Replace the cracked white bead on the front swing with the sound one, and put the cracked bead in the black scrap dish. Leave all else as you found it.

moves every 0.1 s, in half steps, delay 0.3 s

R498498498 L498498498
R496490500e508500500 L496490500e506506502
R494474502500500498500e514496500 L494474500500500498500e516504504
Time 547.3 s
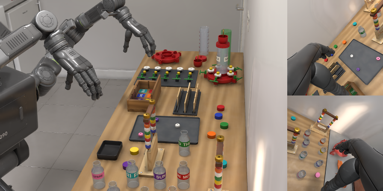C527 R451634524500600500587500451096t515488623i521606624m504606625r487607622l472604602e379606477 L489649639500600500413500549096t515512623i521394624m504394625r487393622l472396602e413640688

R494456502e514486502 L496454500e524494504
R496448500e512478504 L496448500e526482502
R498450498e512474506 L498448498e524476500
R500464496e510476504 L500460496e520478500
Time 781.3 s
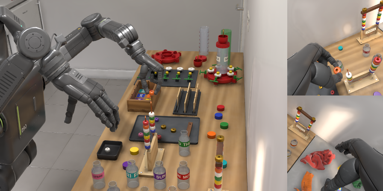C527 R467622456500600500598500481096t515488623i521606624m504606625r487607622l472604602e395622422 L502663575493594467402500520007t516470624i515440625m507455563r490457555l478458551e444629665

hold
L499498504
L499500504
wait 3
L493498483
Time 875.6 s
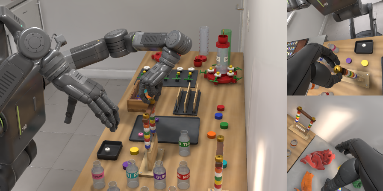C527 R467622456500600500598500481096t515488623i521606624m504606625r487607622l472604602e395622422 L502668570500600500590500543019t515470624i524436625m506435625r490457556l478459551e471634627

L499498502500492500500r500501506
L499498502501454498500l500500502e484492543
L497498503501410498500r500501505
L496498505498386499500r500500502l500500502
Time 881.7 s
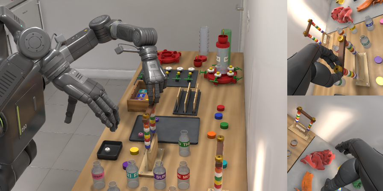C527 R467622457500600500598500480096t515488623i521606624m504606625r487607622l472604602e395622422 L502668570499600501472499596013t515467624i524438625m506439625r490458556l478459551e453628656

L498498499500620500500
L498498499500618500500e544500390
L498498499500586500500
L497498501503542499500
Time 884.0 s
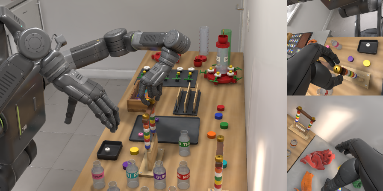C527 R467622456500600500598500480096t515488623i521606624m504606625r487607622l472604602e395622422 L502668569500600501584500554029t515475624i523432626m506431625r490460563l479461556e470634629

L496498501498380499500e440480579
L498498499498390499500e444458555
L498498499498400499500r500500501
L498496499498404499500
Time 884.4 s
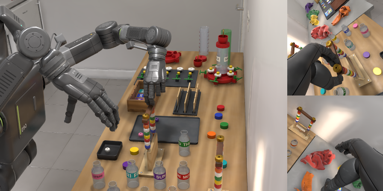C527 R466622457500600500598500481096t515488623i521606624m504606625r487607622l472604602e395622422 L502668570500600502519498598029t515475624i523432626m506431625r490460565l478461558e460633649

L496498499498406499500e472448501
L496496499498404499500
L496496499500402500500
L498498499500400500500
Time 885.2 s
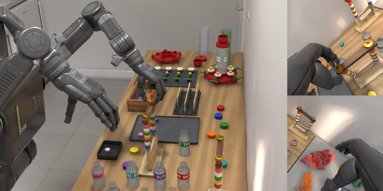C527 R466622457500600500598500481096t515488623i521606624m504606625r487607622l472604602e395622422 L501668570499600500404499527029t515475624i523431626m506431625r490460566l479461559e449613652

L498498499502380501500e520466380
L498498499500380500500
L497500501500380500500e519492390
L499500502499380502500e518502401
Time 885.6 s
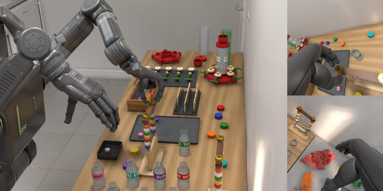C527 R466622456500600500598500480096t515488623i521606624m504606625r487607622l472604602e395622422 L502668569500600499414500448029t515475624i523431626m506431625r490460566l479461559e453602632

L499498502499380502500
L497500501500382500500
L499500502500412500500
L499498502500456500500
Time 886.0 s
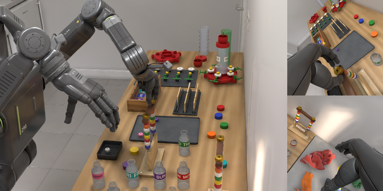C527 R467622456500600500598500481096t515488623i521606624m504606625r487607622l472604602e395622422 L502668569500600499482499402029t515475624i523431626m506431625r490460566l479461559e456599611

hold
hold
hold
L498498499t500497500i500504500m500504500
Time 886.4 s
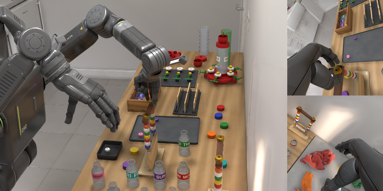C527 R467622456500600500598500481096t515488623i521606624m504606625r487607622l472604602e395622422 L502668569500600500532500405029t515475624i523431626m506431625r490460566l479461559e461604602

Lt500495500i500506500m500505500
L498498499t500495500m500505500
Lt500495500i500506500m500505500
Lt500496500i500506500m500505500
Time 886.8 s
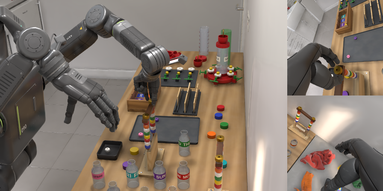C527 R466622456500600500598500480096t515488623i521606624m504606625r487607622l472604602e395622422 L502668569500600500532500405026t515474624i523433626m506433625r490460566l479461559e461604602

Lt500496500i500501500m500505500
Lt500496499i500503499m500502499
Lt501489497i499506498m500504498r500499498l500500498
Lt501485495i499509497m500506497r500500497
L497498501500508500500t501488496i499507497m500505497r500500497l501500497
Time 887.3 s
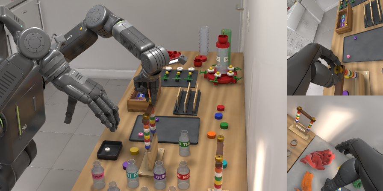C527 R466622456500600500598500481096t515488623i521606624m504606625r487607622l472604602e395622422 L502668568500600500532500405016t515470625i524438626m506439626r490460566l479461559e461604602

L497498503500546500500r500500497e487482513
L497498503500588500500i498507498r500500497l501499497
L496498505500614500500m500505498r500500497
L496498505500618500500t501487496i498508498m500506498r500500497l500500498e475476572
L499498504500618500500t501485495i498509497r500499497l500500498
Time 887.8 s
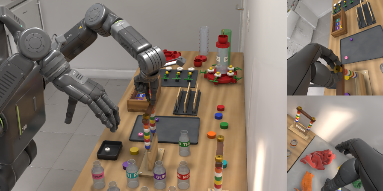C527 R467622456500600500598500481096t515488623i521606624m504606625r487607622l472604602e395622422 L502668568500600500512500401014t515468624i524439625m506439625r490460562l479461556e460603603

L499498504500616500500t501484495m500507497l500500498
L499498504499618502500r500499498l500499498e479514609
L499498504500618500500r500499498
L497498503500618500500i499509497l500499499e479544615
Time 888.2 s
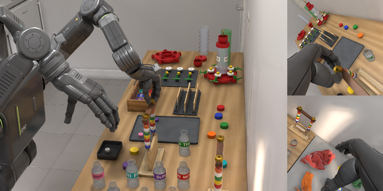C527 R466622456500600500598500481096t515488623i521606624m504606625r487607622l472604602e395622422 L501668569500600500435500424014t515468624i524439626m506439625r490460559l479460553e455598617

L497498503500616500500
L498498506497610501500r499499499l500499499e484564594
L500498506497602501500
L501498504498598499500
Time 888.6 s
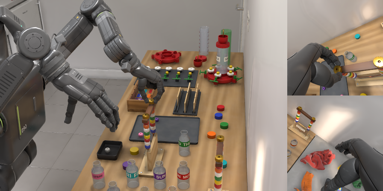C527 R467622456500600500598500481096t515488623i521606624m504606625r487607622l472604602e395622422 L501668569500600501400500498014t515468624i524439626m506439625r490459557l478459551e451604639

L501498503500596500500e513576538
L501498503499594502500
L501498503499594502500
L501498503499596502500
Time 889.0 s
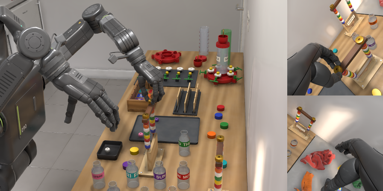C527 R467622457500600500598500481096t515488623i521606624m504606625r487607622l472604602e395622422 L501668569500600501424500565014t516468624i524439625m506439625r490458556l478458551e448617655

L499498502499602502500
L499498502499610502500
L499498502498616499500e555522428
L500498500498618499500
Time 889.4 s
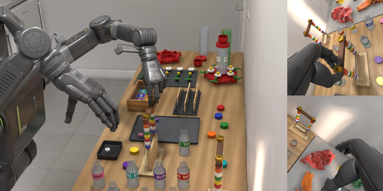C527 R467622457500600500598500480096t515488623i521606624m504606625r487607622l472604602e395622422 L502668570500600501480499598014t516468624i524439625m506439625r490458556l478458551e454629656

L498498499500620500500e553502395
L498498499500620500500
L498496499500592500500
L497496501502546501500
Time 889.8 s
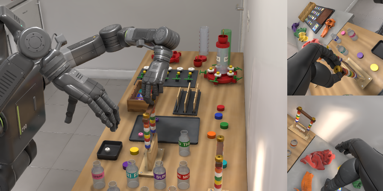C527 R467622457500600500598500481096t515488623i521606624m504606625r487607622l472604602e395622422 L502668570500600500548500588014t516468624i524439625m506439625r490458556l478458551e464634643

L499498504503512499500
L498498506
hold
hold
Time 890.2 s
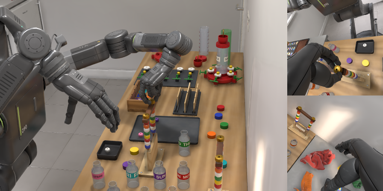C527 R467622456500600500598500481096t515488623i521606624m504606625r487607622l472604602e395622422 L502668569499600500590501543014t515468624i524439625m506439625r490458556l478458551e471635627

Lt501485495m500506498r500499500
Lt500493498i499504499m500503499
Lt500501500i500499500m500500499r500501500
Lm500499500r500501500
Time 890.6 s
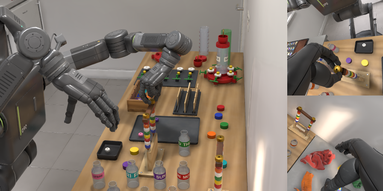C527 R466622456500600500598500480096t515488623i521606624m504606625r487607622l472604602e395622422 L502668569500600500590500543014t515468624i524439625m506439625r490458556l478458551e471635627

Lt500501500i500498500m500498500
Lt500502500i500498500m500498500
Lt500503500i500497500m500497500
Lt500505500i500494500m500495500r500502502l500501501
L497498501r500501506l501502505
Li499497500r500501505l500501504
Ll501501506
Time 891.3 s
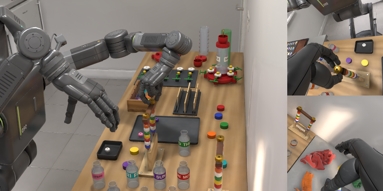C527 R467622456500600500598500481096t515488623i521606624m504606625r487607622l472604602e395622422 L502668569500600500590500543022t515472624i524435626m506435625r490458556l478458551e471635626

L497498501500472500500r500500502
L497498503501426498500r500500502l501501504e478498568
L498498506501392498500r500500502l500500502e459490600
L498498506498382499500r500500502
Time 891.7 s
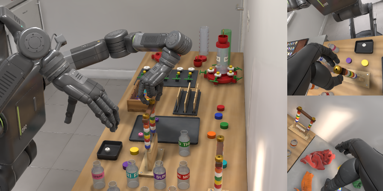C527 R467622456500600500598500481096t515488623i521606624m504606625r487607622l472604602e395622422 L502668569500600500590500544029t515475624i524431626m506431625r490460562l478460557e471635626

L497496503498380499500r500500502
L497500501498380499500r500500502e441484586
L498496499498388499500e443468566
L496498499498396499500e450456543
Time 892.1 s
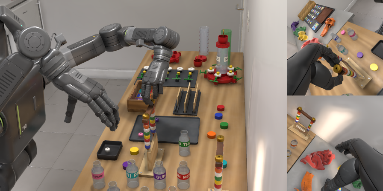C527 R467621457500600500598500481096t515488623i521606624m504606625r487607622l472604602e394621422 L502668570500600501547499588029t515475624i524431626m506431625r490460564l478461559e464633643

L496496499499402497500
L496498501499404497500
L497496501498404499500e479448493
L498498499498404499500
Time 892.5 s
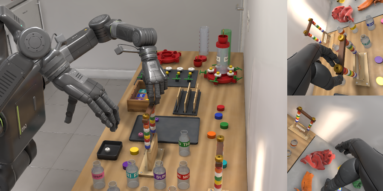C527 R467622457500600500598500481096t515488623i521606624m504606625r487607622l472604602e395622422 L502668570500600501462499593029t515475624i524431626m506431625r490460566l478461559e453628656

L499496497500402500500
L499498497500398500500e508436437
L498496499500390500500
L500498500500384500500e518436399
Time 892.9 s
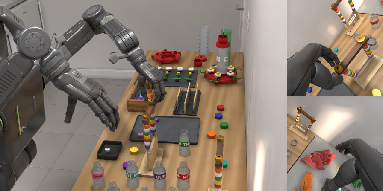C527 R466622457500600500598500481096t515488623i521606624m504606625r487607622l472604602e395622422 L501668570500600500417500556029t515475624i524431626m506431625r490460566l478461559e449618655

L500498500500380500500
L500498500500380500500e522460381
L498500499502380501500
L498498499502380501500e519488389
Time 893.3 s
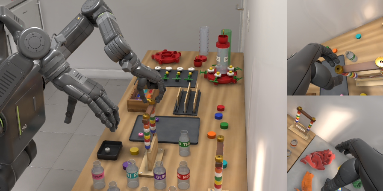C527 R466622456500600500598500481096t515488623i521606624m504606625r487607622l472604602e395622422 L502668569500600500403500475029t515475624i524431626m506431625r490460566l478461559e451605640

L497500501499380502500e517498396
L497498501500380500500
L497500501500382500500
L499498502500396500500e522530451
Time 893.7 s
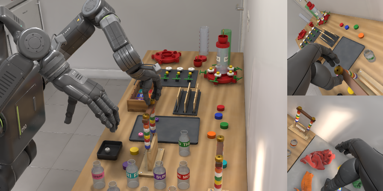C527 R467622456500600500598500480096t515488623i521606624m504606625r487607622l472604602e395622422 L502668569500600500454500411029t515475624i524431626m506431625r490460566l478461559e456600618

L499498502500438500500
L499498502500478500500
L497498503
hold
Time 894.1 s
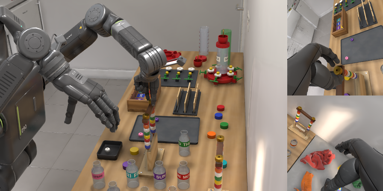C527 R467622456500600500598500480096t515488623i521606624m504606625r487607622l472604602e395622422 L502668569500600500522500403029t515475624i524431626m506431625r490460566l478461559e460604603

Li500502500m500501500
L500500500t500496500i500506500m500505500
L499498497i500506500
Lt500496500i500507499m500505500
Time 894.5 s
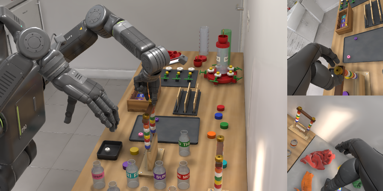C527 R466622456500600500598500481096t515488623i521606624m504606625r487607622l472604602e395622422 L502668569500600500532500405029t515475624i524431626m506431625r490460566l478461559e461604602

Lt500496500i500506499m500505500
Lt500496500i500501500m500505500
Lt500501500m500502500
Lt500495499i499503499m500502499
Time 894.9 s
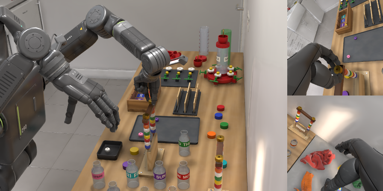C527 R467622456500600500598500480096t515488623i521606624m504606625r487607622l472604602e395622422 L502668568500600500532500405020t515471624i524437626m506436625r490460566l478461559e461605601

Lt501489497i499506498m500504498r500500497l500500497
Lt501490497l501500497
Lt501489497m500505498r500500497
L497498503498532499500i499506498r500500497l501499498
L497498503498578499500m500505497l501500498
L497498503498610499500r500500497l500500498e476468553
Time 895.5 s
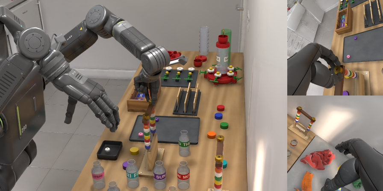C527 R467622456500600500598500481096t515488623i521606624m504606625r487607622l472604602e395622422 L502668568500600500532500405015t516469624i524439625m506439625r490460563l479461557e461605602

L497498503500616500500t500487496m499505498r500500497l500500498
L497498503500620500500t499485495i499507498m499506498l500500498
L499498504500618500500i499508498r500499497l500499498e478496594
L499498504500618500500l500499498
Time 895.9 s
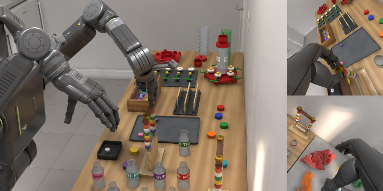C527 R466622456500600500598500481096t515488623i521606624m504606625r487607622l472604602e395622422 L502668568500600499477499403015t516469624i524440625m507440624r490460560l479460554e458601608

L497498503500618500500e477522610
L496498505500618500500
L498498506500618500500i498508497r500498499l500499499e478554613
L498498506498612499500
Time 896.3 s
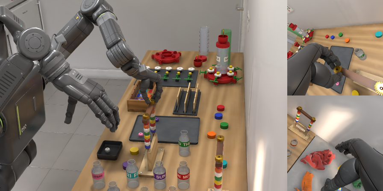C527 R467622456500600500598500481096t515488623i521606624m504606625r487607622l472604602e395622422 L502668569499600500412500452014t516468624i524440625m506439625r490459557l478459552e453600626

L499498504497604501500
L501498504499598502500e493558559
L501498503499598502500e505564542
L501498503500594500500e521578526
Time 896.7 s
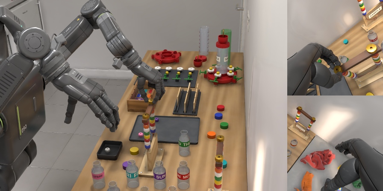C527 R466622456500600500598500480096t515488623i521606624m504606625r487607622l472604602e395622422 L501668569500600501402500521014t516468624i524439625m506439625r490458556l478458551e449610648

L501498504497596501500
L501498504499596502500
L501498503499602502500
L500498500499610502500e551528445
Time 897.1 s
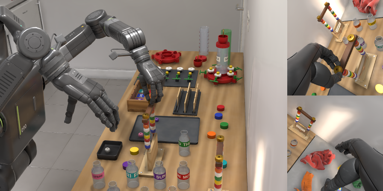C527 R466622456500600500598500480096t515488623i521606624m504606625r487607622l472604602e395622422 L501668569501600501445499583014t516468624i523439625m506439625r490458556l478458551e450623657

L498498499499616502500
L498496499499620502500e556512411
L497496501500620500500
L497498501500618500500t498486496r499499500
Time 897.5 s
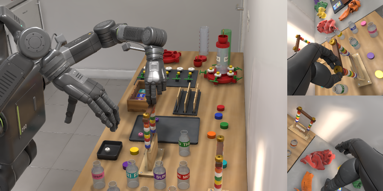C527 R467622457500600500598500481096t515488623i521606624m504606625r487607622l472604602e395622422 L502668570500600501514499599014t516468624i523439625m506439625r490457556l478458551e458633652

L497498501500598500500e534500408
L498496499502556501500
Lt499489497i499507498m500506498
Lt499491497i499506498m501504498
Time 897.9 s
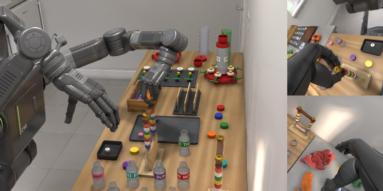C527 R467622456500600500598500480096t515488623i521606624m504606625r487607622l472604602e395622422 L502668569500600499583500556014t515468624i523440625m506439625r490457556l478458551e469635634

L498498506
hold
Li499505498
Lt500495499i500503499m500503499
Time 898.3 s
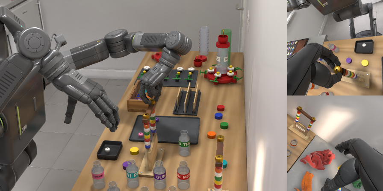C527 R466622456500600500598500481096t515488623i521606624m504606625r487607622l472604602e395622422 L502668569500600500590500543015t514469624i523440625m506439625r490457556l478458551e471634627

Lt500499500i500501500m500501500
Lt500501500i500499500m500499500
Lt500501500i500498500m500498500
Lt500502500i500498500m500498500
Lt500502500i500497500m500497500
Lt500504500i500494500m500495500r500501502l500501501
Lr500502506l501502505
Lt501502500r500501504l500501504
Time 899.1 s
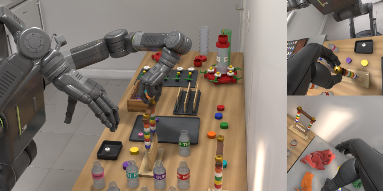C527 R467622456500600500598500481096t515488623i521606624m504606625r487607622l472604602e395622422 L502668569500600500590500544019t514471624i524438625m507436625r490457556l478458551e471634627

Lr500501506l501502504
L497498501498480499500r500501505l501502503
L497498501498436499500r500502504l501501503
L499498504500400500500r500500502e463498593
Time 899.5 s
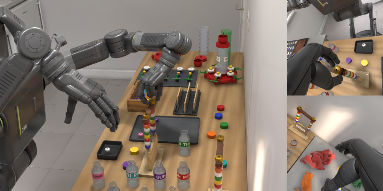C527 R467622456500600500598500481096t515488623i521606624m504606625r487607622l472604602e395622422 L502668569500600501590500544028t514475624i524432625m507432625r490458561l478460555e471634627

L498498506500382500500r500500501l500500501
L496498505498380499500l500500501e446484596
L497498503498380499500l500500501
L498496499499386497500e442470569
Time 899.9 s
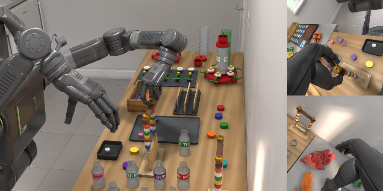C527 R467622456500600500598500481096t515488623i521606624m504606625r487607622l472604602e395622422 L502668569500600501567499574028t515475624i524432625m507431625r490460565l479461558e467635637

L496498499499394497500
L496496499498402499500e457454530
L498498499498404499500
L498496499498404499500
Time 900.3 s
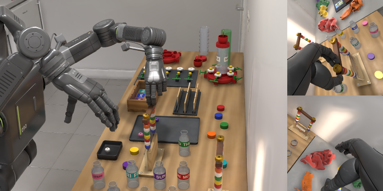C527 R466622457500600500598500481096t515488623i521606624m504606625r487607622l472604602e395622422 L502668570500600501491499600028t515475624i524432625m507431625r490460566l478461559e456631654

L496498499500406500500
L498496499500402500500e498440460
L498498499500398500500
L498498499500392500500e513434420
